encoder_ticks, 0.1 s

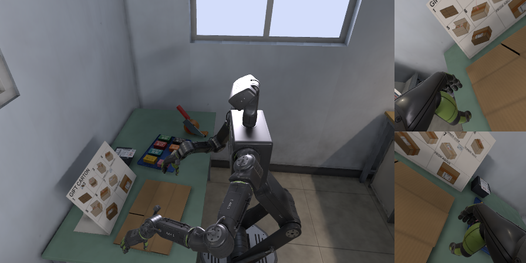R joints 19 20 -40 120 -3 -99 55, 432 -124 69, 1 1 -100, 97 -26 1, 61, tips 15 9 124, 21 84 125, 4 85 125, -12 85 122, -27 87 109. L joints 59 67 -80 96 53 -41 37, 522 358 67, 1 0 -100, -100 10 -1, 60, tips 15 -9 124, 21 -84 125, 4 -85 125, -13 -85 121, -27 -86 109. Torso joints 423. Base. Camera 201 1051 1177, 5 -82 -57, -100 -5 -1
2260,2278,1596,3412,2014,921,2679,61,15,9,124,21,84,125,4,85,125,-12,85,122,-27,87,109,2721,2808,1143,3137,2653,1584,2470,60,15,-9,124,21,-84,125,4,-85,125,-13,-85,121,-27,-86,109,423,0,0,2048

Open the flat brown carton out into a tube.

2254,2278,1594,3405,2009,932,2682,60,15,9,124,21,84,125,4,85,125,-12,85,122,-27,87,109,2714,2804,1142,3131,2646,1591,2474,60,14,-9,124,21,-84,125,4,-84,125,-13,-85,122,-27,-86,109,423,0,0,2048
